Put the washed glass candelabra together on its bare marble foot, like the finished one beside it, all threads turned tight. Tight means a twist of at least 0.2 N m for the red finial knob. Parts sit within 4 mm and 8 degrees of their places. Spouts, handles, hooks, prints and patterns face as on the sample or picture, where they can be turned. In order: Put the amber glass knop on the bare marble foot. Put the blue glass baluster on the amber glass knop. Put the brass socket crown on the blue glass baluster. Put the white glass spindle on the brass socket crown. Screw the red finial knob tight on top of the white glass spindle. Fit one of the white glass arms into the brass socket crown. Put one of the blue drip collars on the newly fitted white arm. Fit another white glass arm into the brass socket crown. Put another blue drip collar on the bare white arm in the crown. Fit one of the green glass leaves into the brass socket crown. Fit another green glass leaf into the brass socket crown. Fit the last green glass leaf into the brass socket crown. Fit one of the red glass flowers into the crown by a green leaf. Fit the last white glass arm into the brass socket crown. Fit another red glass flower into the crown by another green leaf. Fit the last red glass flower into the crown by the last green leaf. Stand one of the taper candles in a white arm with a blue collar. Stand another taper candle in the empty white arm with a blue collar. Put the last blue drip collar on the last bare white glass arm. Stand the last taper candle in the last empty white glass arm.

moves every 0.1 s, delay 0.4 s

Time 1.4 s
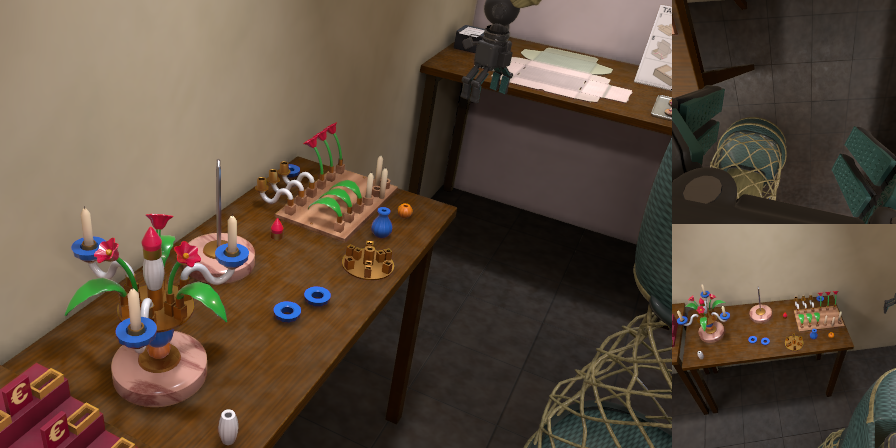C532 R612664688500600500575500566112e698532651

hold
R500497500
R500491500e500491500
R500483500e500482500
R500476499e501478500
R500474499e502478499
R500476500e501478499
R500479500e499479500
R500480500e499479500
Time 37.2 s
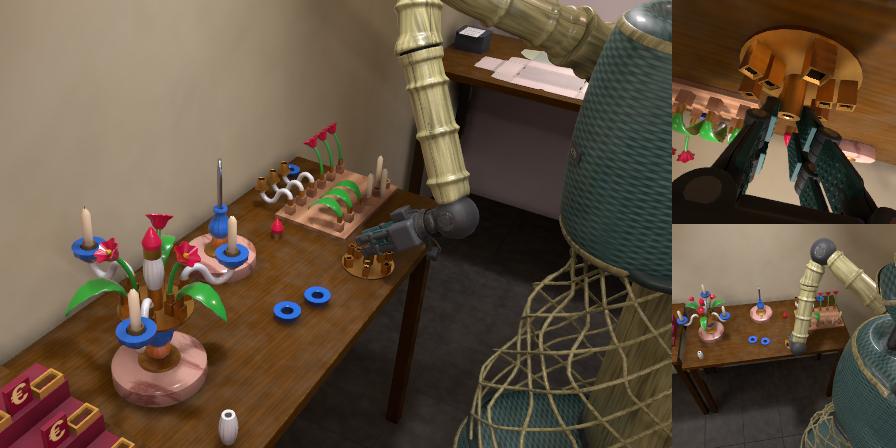C532 R534707568435561546443501418020e543568594

R476455500500491500500e520457526
R471456500500490500500e522459527
R469457500500490500500e522463528
R469458499500490501500e522467529
R468458499500490501500e523469529
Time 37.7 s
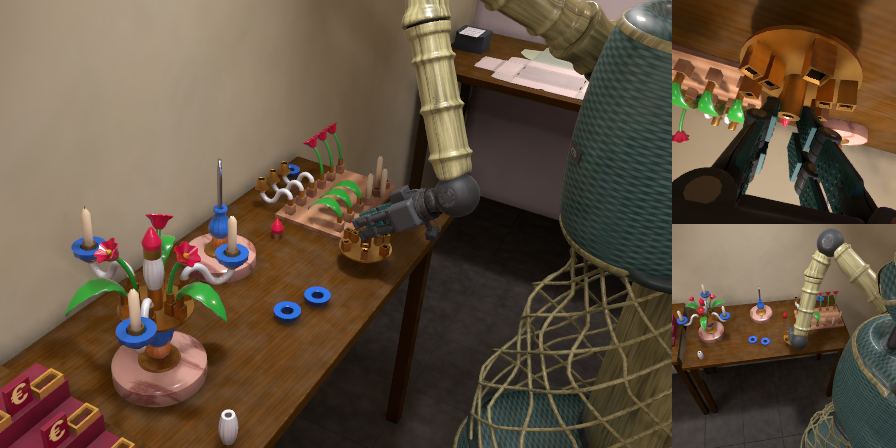C532 R530694568432561541449501414020e548555600

R468459499500489500500e523472528
R467458499500489500500e523474528
R467458499500490500500e522478527
R467460499500490500500
R466461499500490501500
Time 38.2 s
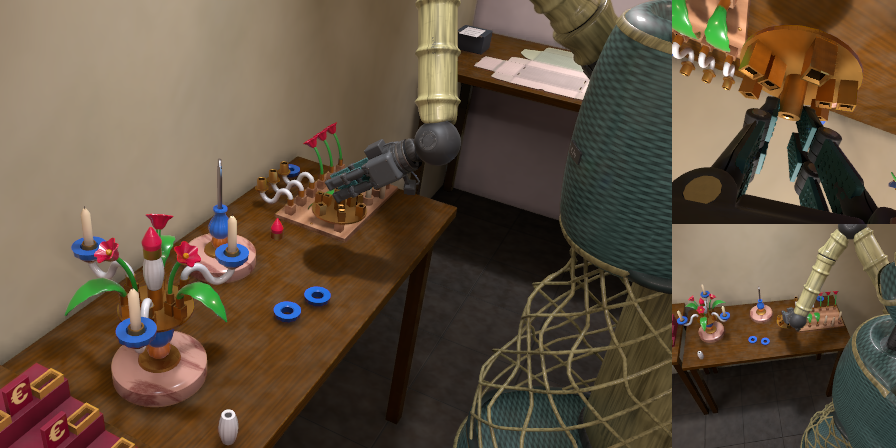C532 R513670567426561527466501406020e560535616

R464462499499490501500e516488522
R463464498499490500500e513492521
R460467498500490500500e509496517
R458472497500490501500
R454480497500489501500
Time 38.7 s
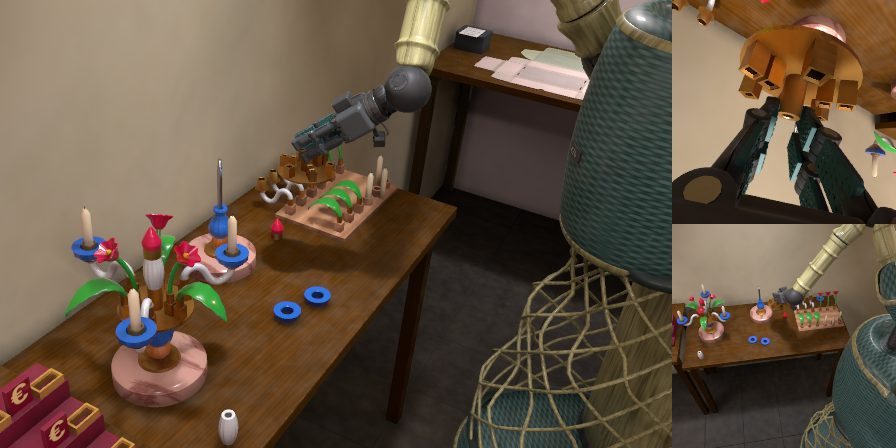C532 R494648565422561512485501401020e571523631

R452489497500490500500e490511505
R455503498500491500500
R461514498500491501500
R474521498500493501500
R487522499499495500500
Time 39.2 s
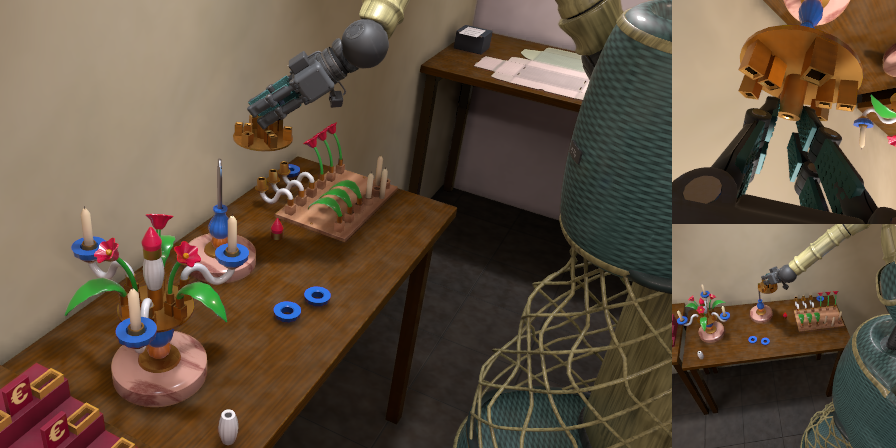C532 R471632563421561497505501400020e574521638

R496514499499497500500
R500505500500499500500
hold
hold
hold
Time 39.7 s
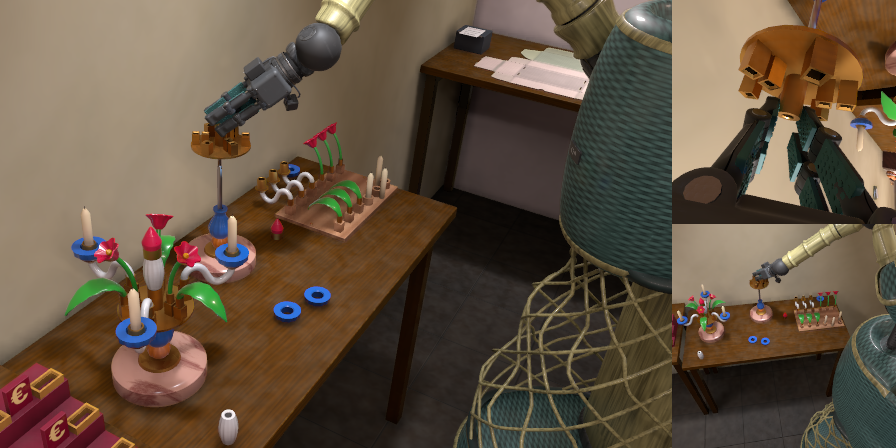C532 R453639562422561485519501402020e565532639

hold
R501502498500495500500
R501506496499491500500
R501508497499491500500
R500508499500493500500
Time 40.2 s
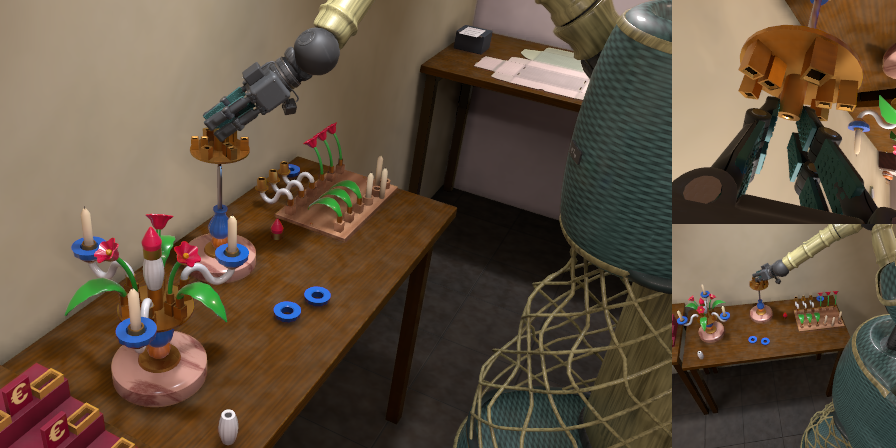C532 R453640562423561485520501402020e564533640

R500508500
R501509499e494512509
R501518499e489519510
R500529500e485525510
R500536500e483531511
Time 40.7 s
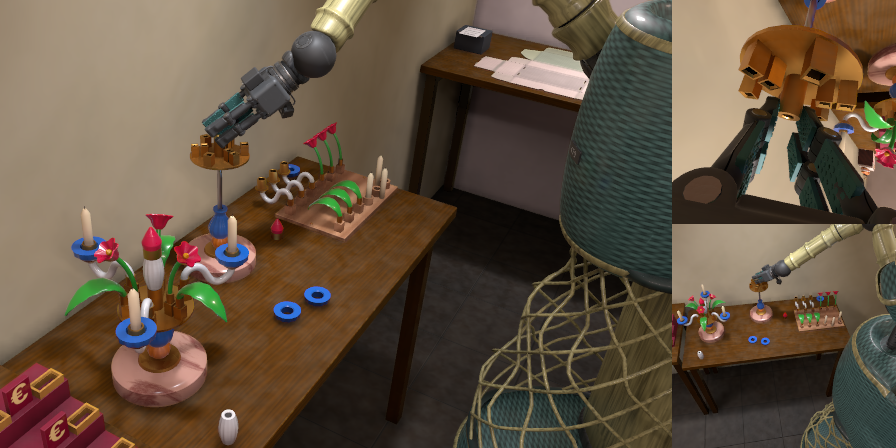C532 R453644561425562475532501405020e562536645

R501538500e483533510
R501536500
R501532500
R501524500
R501515500
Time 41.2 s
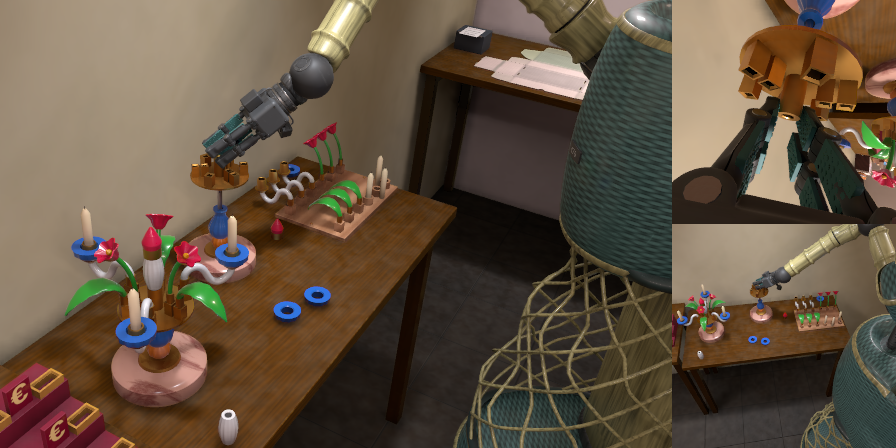C532 R453656561425562475533501405020e556547649

R501505500
hold
hold
R501499499
hold
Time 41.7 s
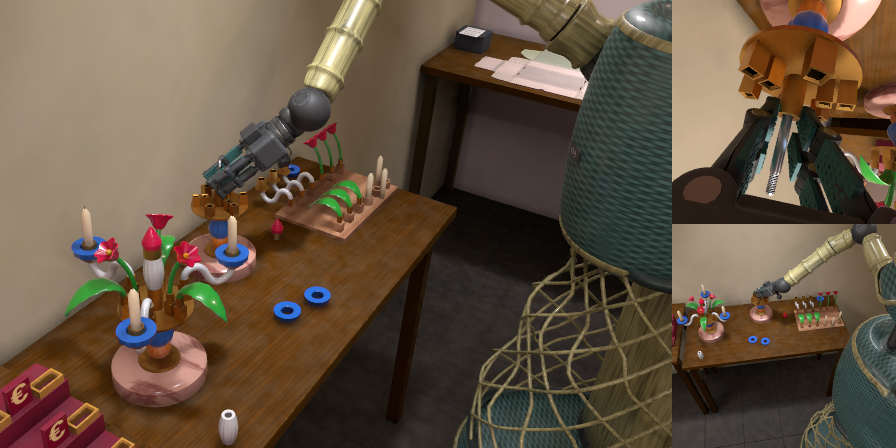C532 R453672561425562475533501405020e549560651

R501499499
hold
hold
R501499499499500500512
hold
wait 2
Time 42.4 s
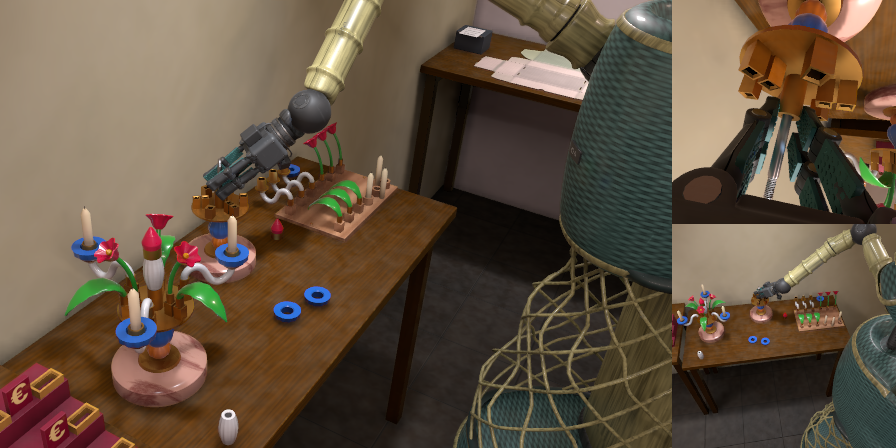C532 R453672561425562475532501405020e549561651

hold
hold
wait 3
R500500500
hold
hold
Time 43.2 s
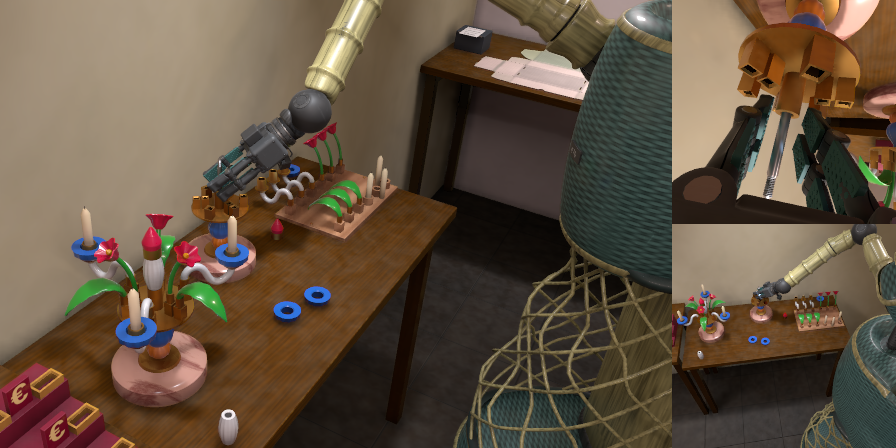C532 R454672561425561474533500405032e549561652

R508493502500500500512
R517486505
R523482507
R527483506
R531485498501498499500
R535488488501496498500e511483503
R535491473501496498500
R532495462501496498500
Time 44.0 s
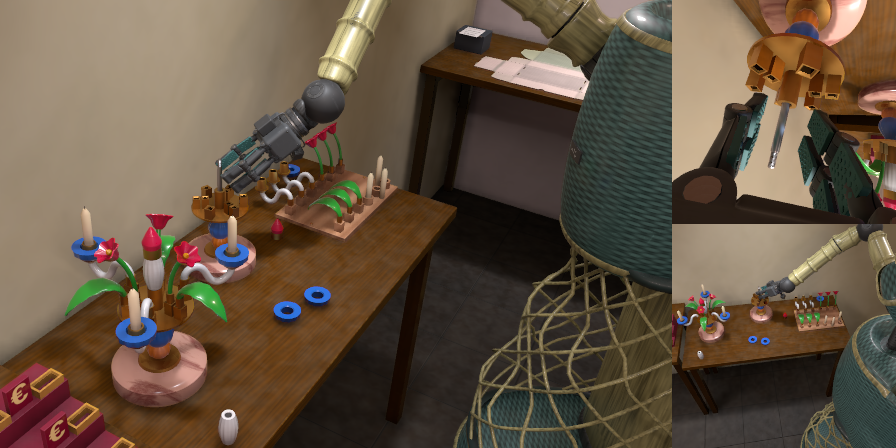C532 R461666563425561474532500405045e553556656

R527500454501495498500
R522502450500495499500
R519504449500495499500e489501464
R516506449501496498500e489502462
R513507447501495498500
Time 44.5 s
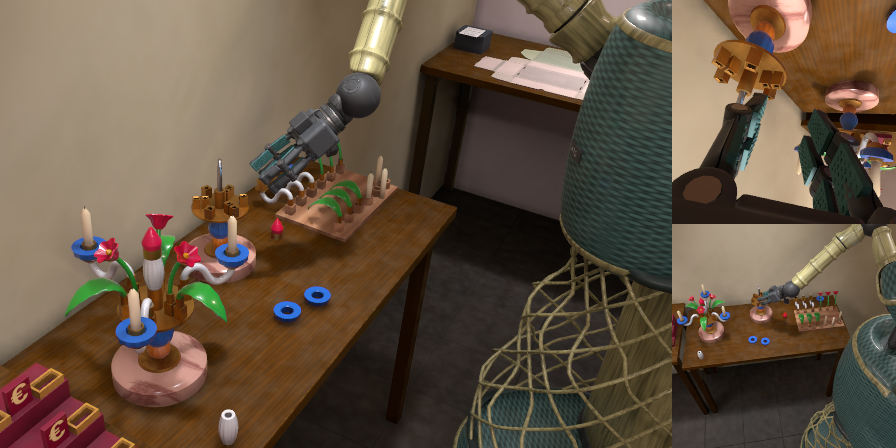C532 R480662552429564470539501408044e557547654

R511507447500495498500
R509509447500495498500
R507509448500496499500e492508456
R505510448501496499500e492510457
R503512448501495499500
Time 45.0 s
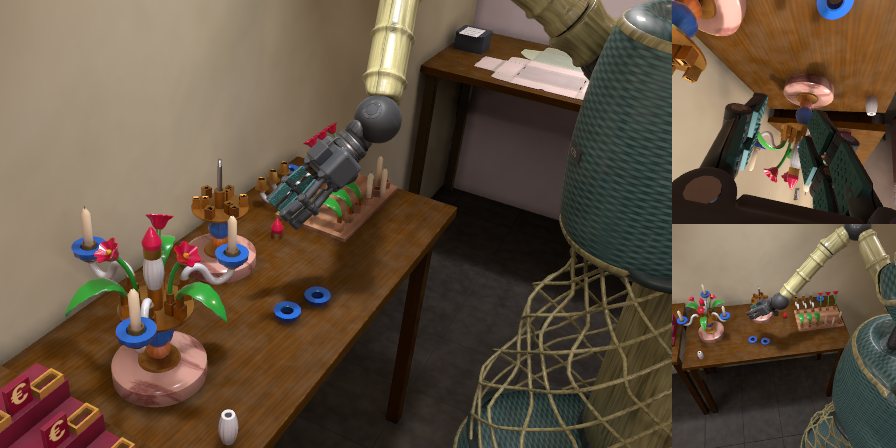C532 R490664524433566465547501412044e552547633

R502514448500495499500
R500515448500495498500
R497515449501495498500e498517456
R495517451501495499500e498520458
R492520453500495499500e497525460
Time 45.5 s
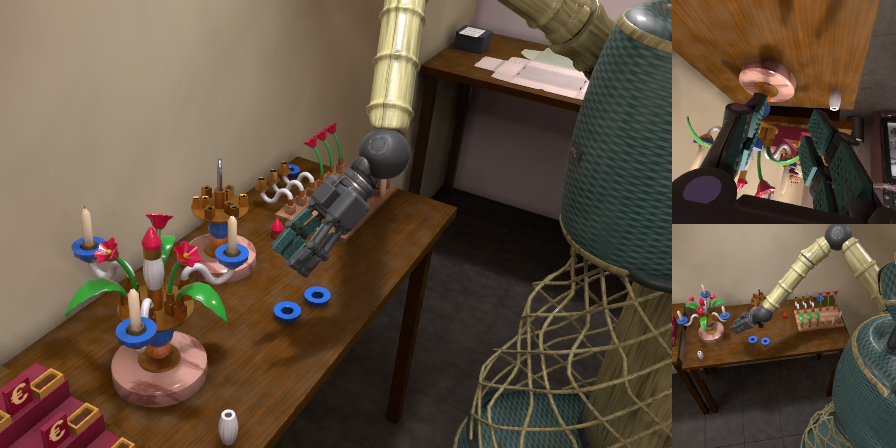C532 R493671495438568461554501416045e549551607

R489522453500495499500e489540472
R485526457500496499500e482555485
R481528464500496499500e483557490
R481526474500496500500e487551493
R485520483500497500500e490541498
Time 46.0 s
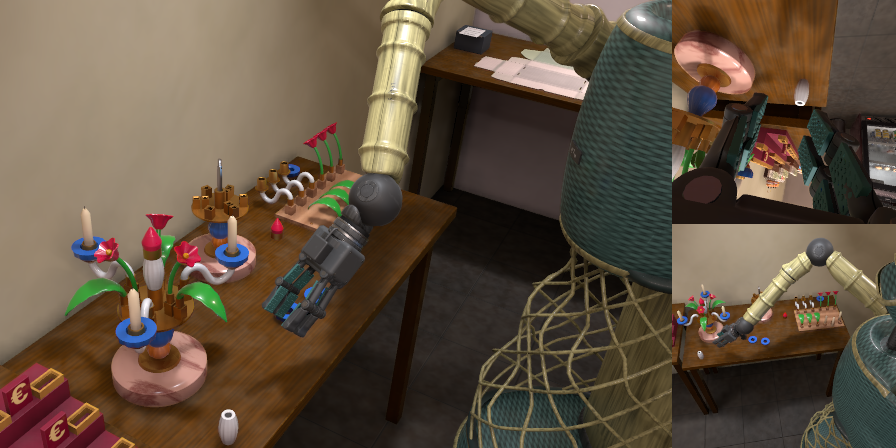C532 R492680467444571457562500421045e549561582

R491511492e493527502
hold
hold
hold
R493507497500500501500
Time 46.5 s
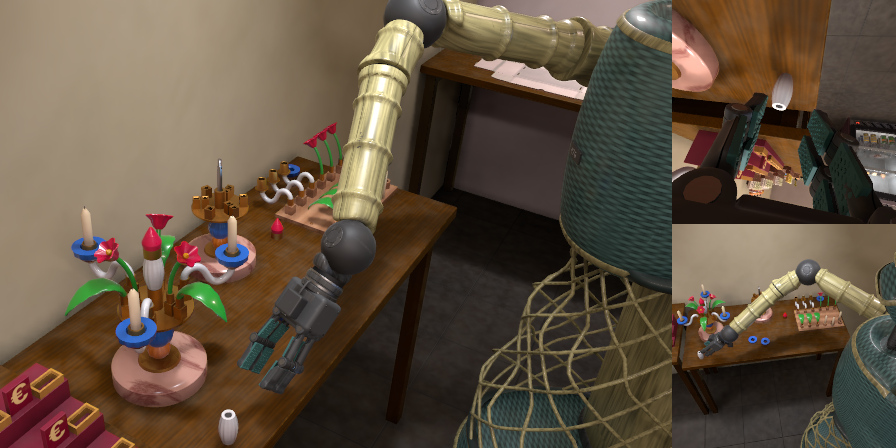C532 R484693450449573454567500425045e542587575

R485515494e499519491
R483520490e496535493
R483521489e497538495
R484521489e500534488
R485519488e501534488
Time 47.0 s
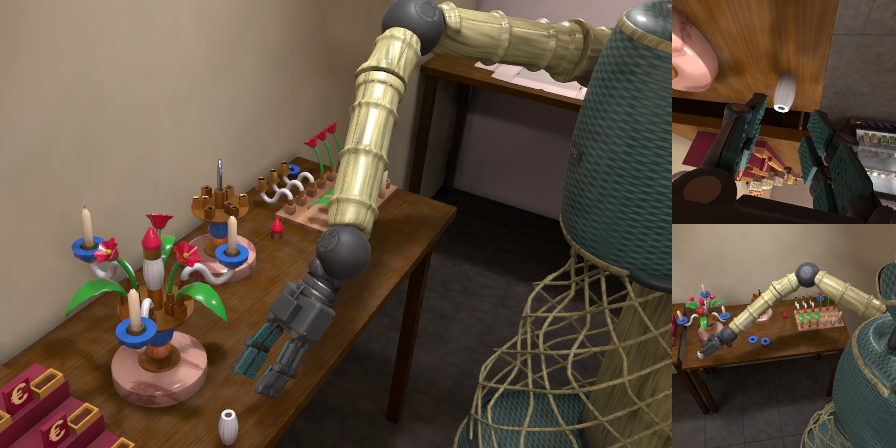C532 R482696450448572454567500425044e542591575

R487519488e501537491
R487516491
R493509495
R498501498
hold
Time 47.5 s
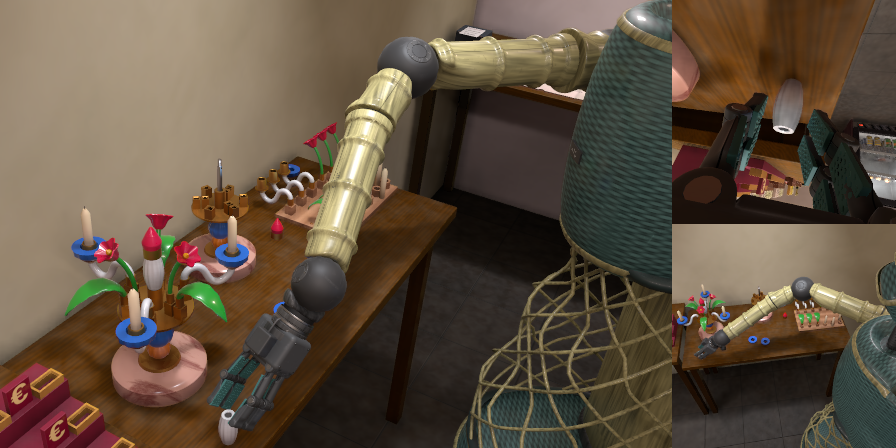C532 R473707443448572454567500425044e541610569

hold
R500500501500501500460
R500500500500501500460
R501500500500500500460
R501500500500499500467
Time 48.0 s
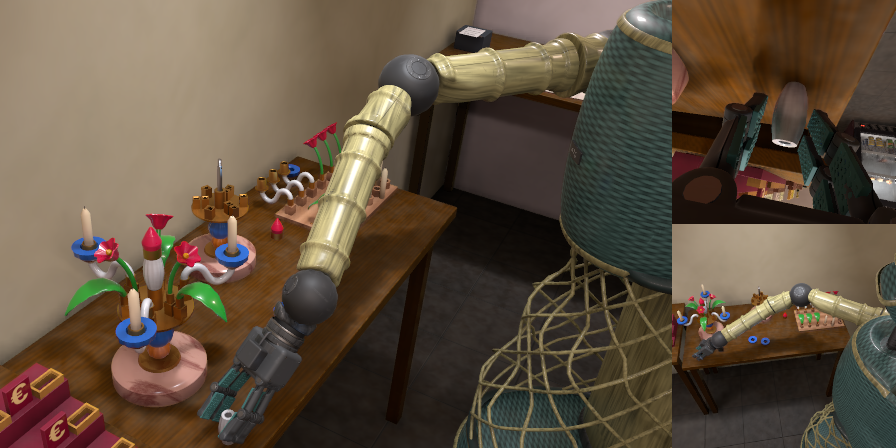C532 R470710441448572454567501425045e543617567

R500500500e499503501
R500500500500500500500e499504501
R500499500
R500492501
R501483503
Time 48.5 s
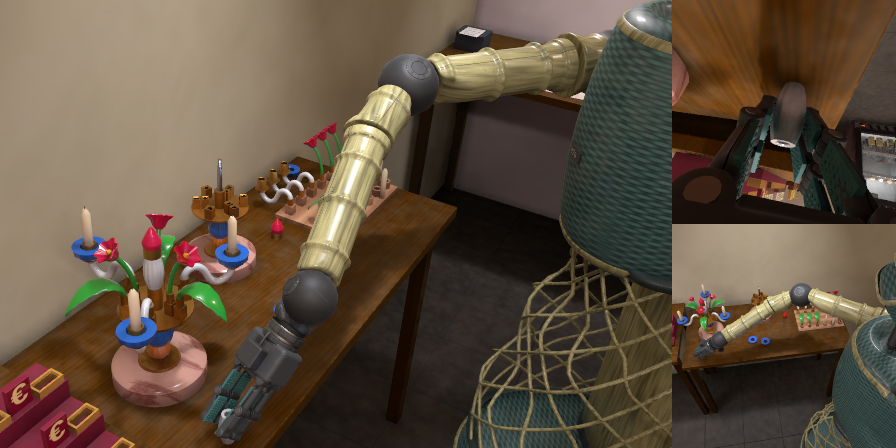C532 R470710441448572454567501425028e543617567

R507475512e494477518
R514471522e491470529
R516466531e491463539
R518464536e493459542
R518462538e495460543
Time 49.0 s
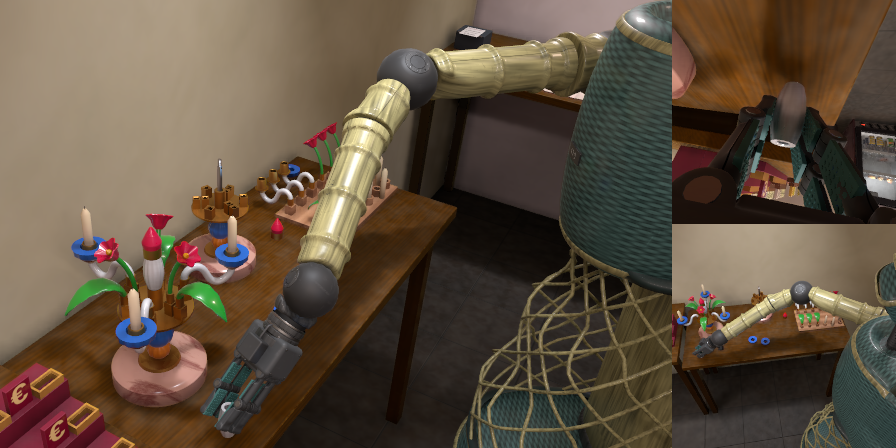C532 R471706442448572454566501425028e542615568

R518462538e498462542
R516462538e501463542
R513462539e504463542
R511461539e506464541
R509461540e508465541
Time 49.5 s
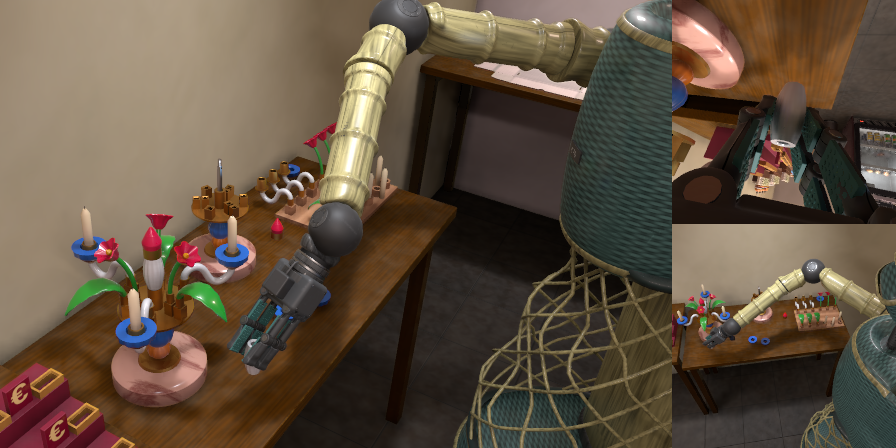C532 R480687460447571454566501425028e537595588

R507462540e510468541
R504462541e513468541
R501462543e515469541
R498463543e517471541
R493465543e517475540
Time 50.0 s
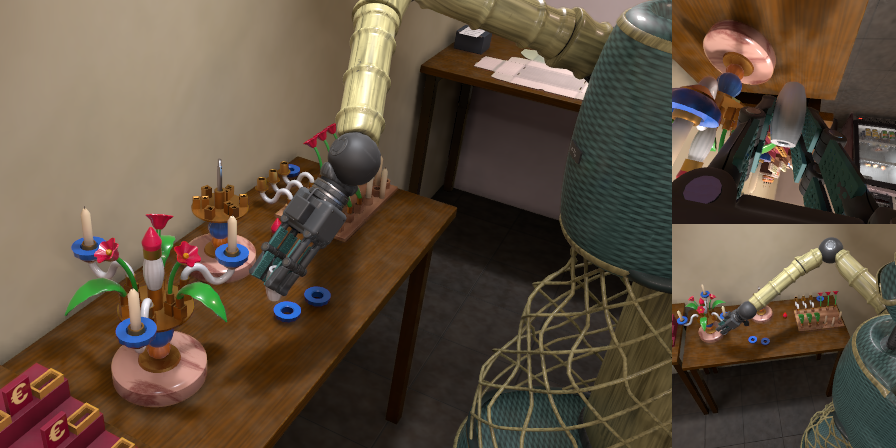C532 R485666482447571454566500425028e538575612

R489466544e518478539
R484468545e518482539
R481472545e516489537
R477476546e514494535
R474481546e513498533
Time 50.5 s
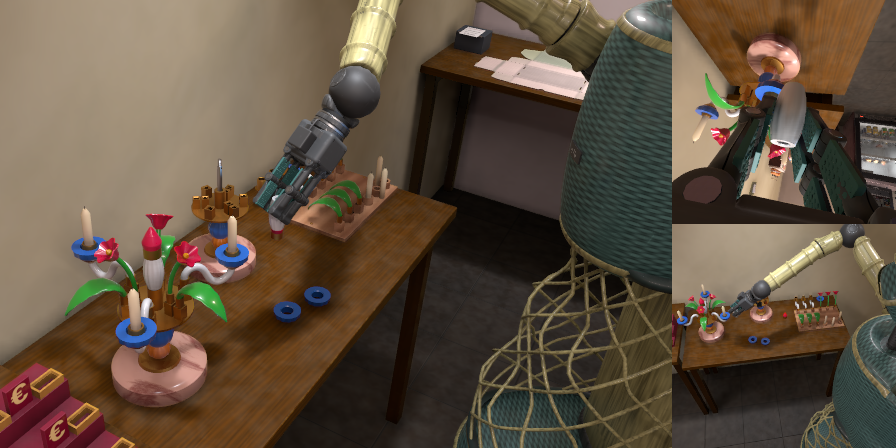C532 R484647505448572454566500425028e546560634

R471485546e510505532
R471490545e507511530
R469496546500500501500e505515529
R469502545e503519526
R471511541e501522522
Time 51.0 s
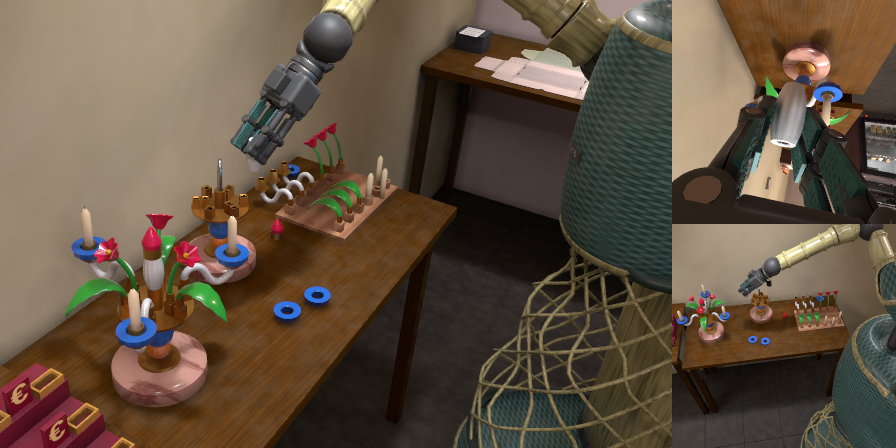C532 R471634529448572454567500425028e553554655

R475519536e499522517
R483522524e497518511
R492522513e497513505
R498514504
hold
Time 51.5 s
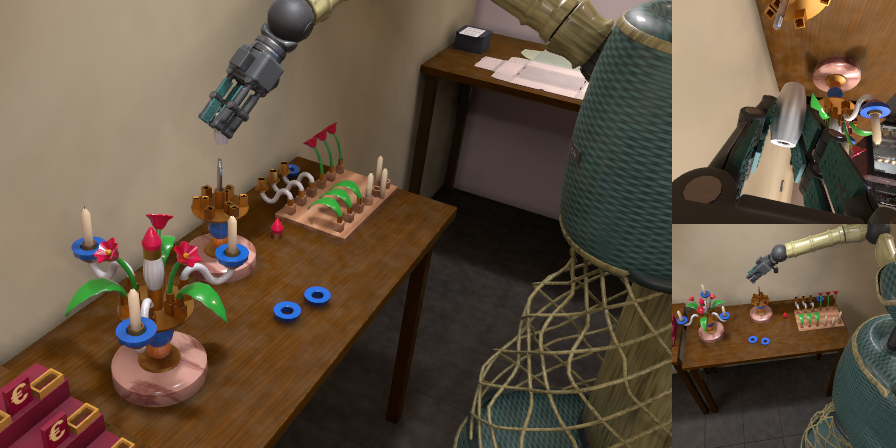C532 R454635553448572454567500426028e555564670

R501498499
hold
R501500501
R506504504
R510508507500500499500
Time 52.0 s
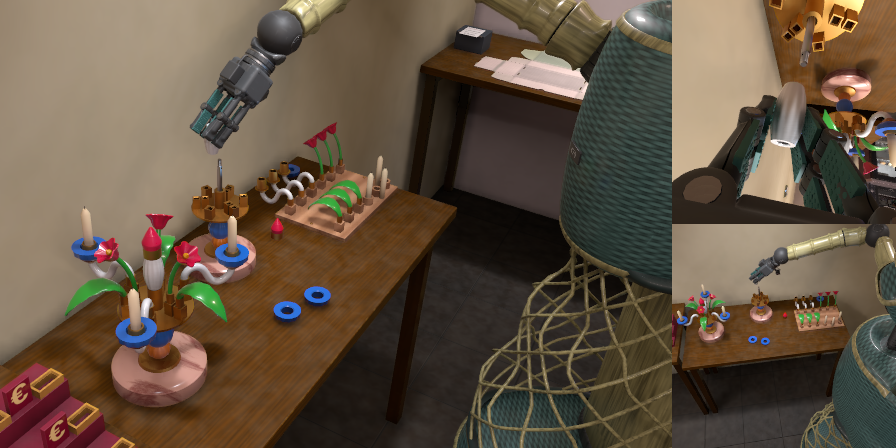C532 R450643558448572454567501425028e554570673

R508509506
R504510502
R501510500
R500507499
R500503500
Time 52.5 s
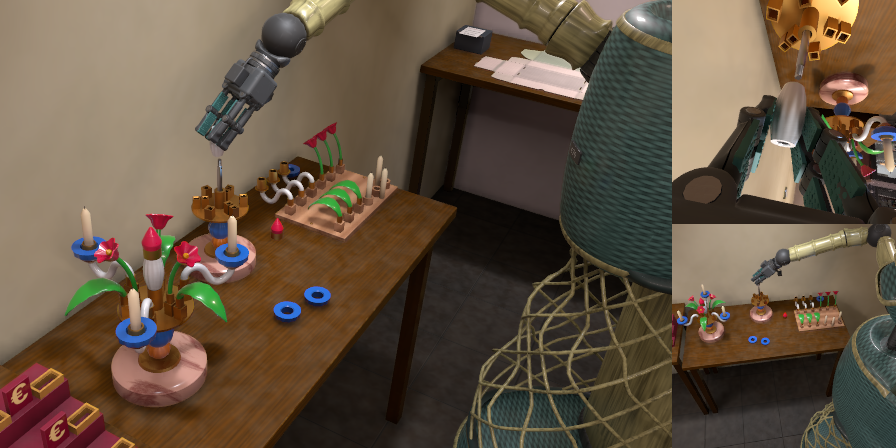C532 R452646560448572454567500425028e555570675

hold
hold
hold
R501511499e497508501
R501523500
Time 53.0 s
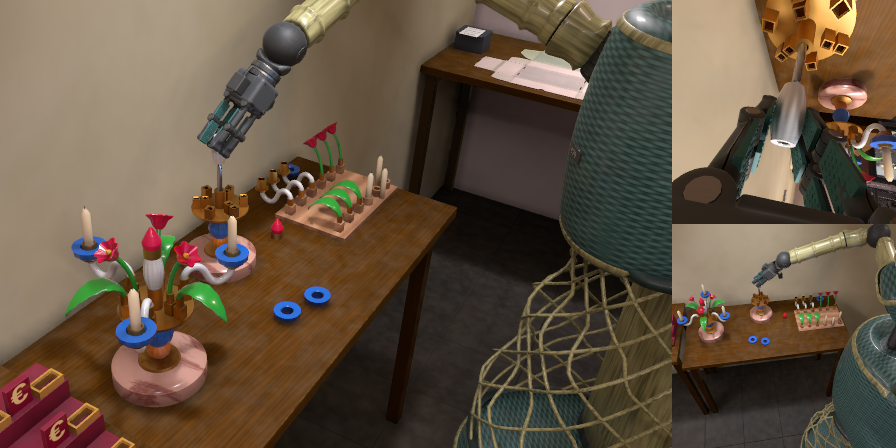C532 R453650561448572454567500425028e554571675

R500530500
R500529500
R501521500e495510498
R501513500
R500506500
hold
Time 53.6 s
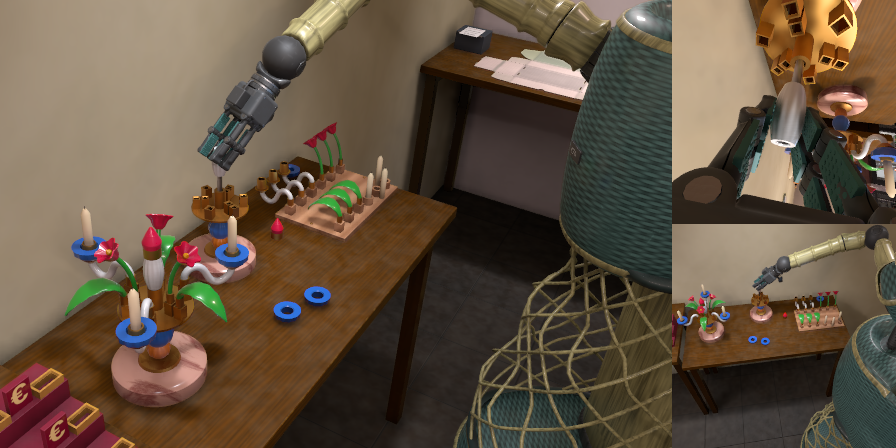C532 R453658560448572454567500425028e553575675

hold
R501499500500500500513
hold
hold
hold
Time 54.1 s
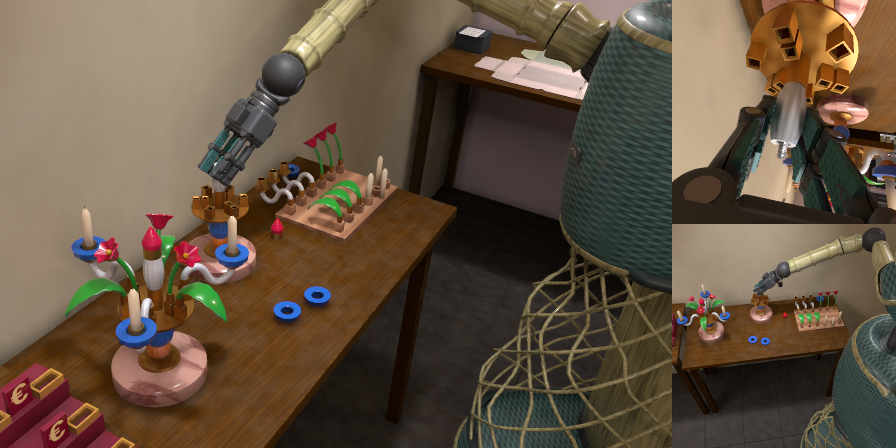C532 R453665560448572454567500425028e551578674

hold
hold
R505493504
R510485508
R514480511
R516480513501500499500e515490517
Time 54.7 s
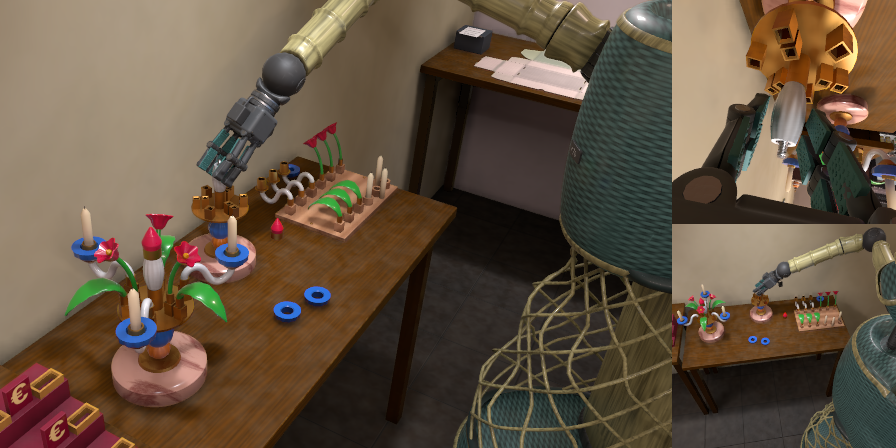C532 R453665561448572454567500425041e551578674

R519480516503501496500
R523484520505503493500
R528492524508504490500
R532503527509505488500e514486510
R531518528510505487500e509494508
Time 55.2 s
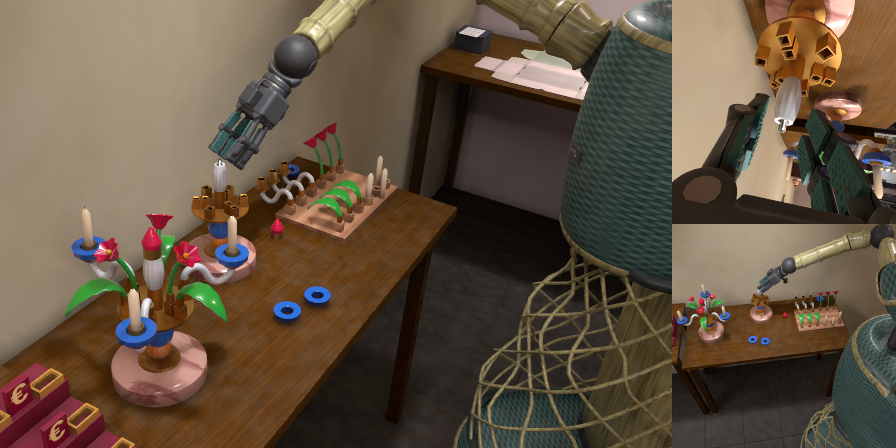C532 R459657566449573455566500425041e556573680

R528530527510505486500
R523539522510506485500
R518544516509506484500e487507488
R513548511509506484500e481514483
R509551508509506485500e477518478
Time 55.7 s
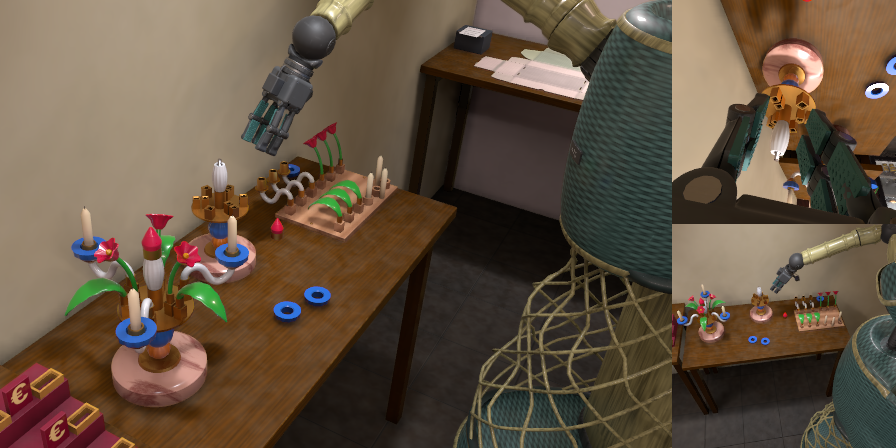C532 R474658581461587471560500420041e564565687

R505550505509506485500e475521475
R503547503508505486500
R502539501506504488500
R502528500504503492500
R501514500502502496500
